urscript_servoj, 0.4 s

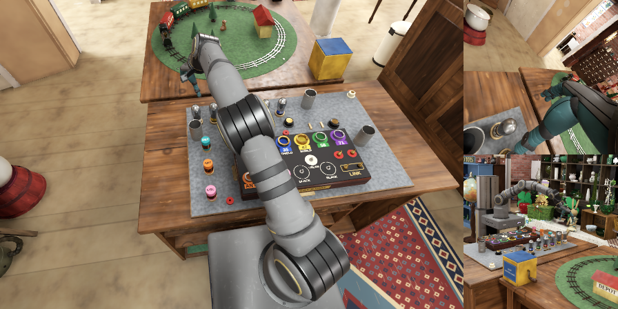R joints -25 52 -23 54 38 45 -33, 661 193 199, 0 0 -100, 87 49 0, 81, tips 13 -10 103, 18 89 104, 3 90 105. Torso joints 520. Base. Head -9 56. Camera 10 149 725, 55 -8 -83, -15 -99 0
servoj([-0.4420, 0.9022, -0.4021, 0.9399, 0.6640, 0.7775, -0.5802])
rq_move(0)
set_thumb([0.013, -0.010, 0.103])
set_index([0.018, 0.089, 0.104])
set_middle([0.003, 0.090, 0.105])
set_torso([0.520])
set_base([0.000, 0.000, 0.0000])
set_head([-0.1502, 0.9803])

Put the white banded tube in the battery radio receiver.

servoj([-0.4380, 0.9218, -0.3769, 0.9856, 0.6808, 0.7137, -0.6153])
rq_move(18)
set_thumb([0.013, -0.002, 0.104])
set_index([0.018, 0.081, 0.105])
set_middle([0.003, 0.081, 0.105])
